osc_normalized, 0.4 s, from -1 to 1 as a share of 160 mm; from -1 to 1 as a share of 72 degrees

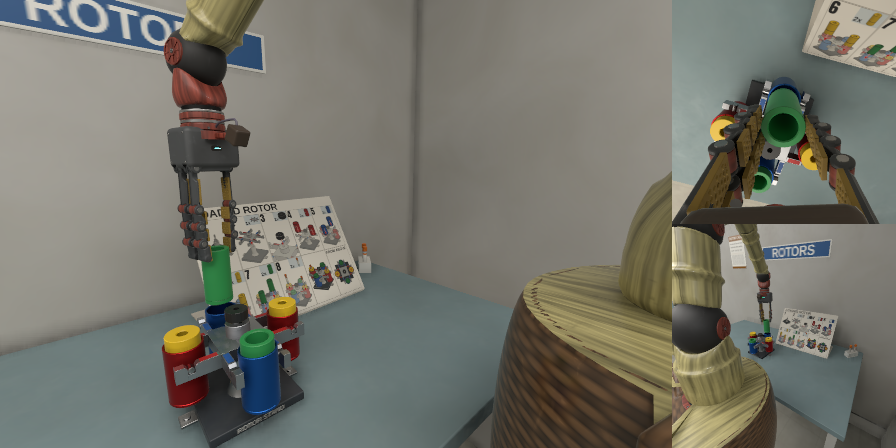R 477 394 233, 1 0 -100, 58 -82 0, 43. Base. Camera -45 396 349, 91 -38 -18, -39 -92 -2

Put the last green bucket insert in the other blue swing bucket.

[0.006, -0.003, -0.098, 0.000, 0.000, 0.000, 0.43, 0.000, 0.000, 0.000]
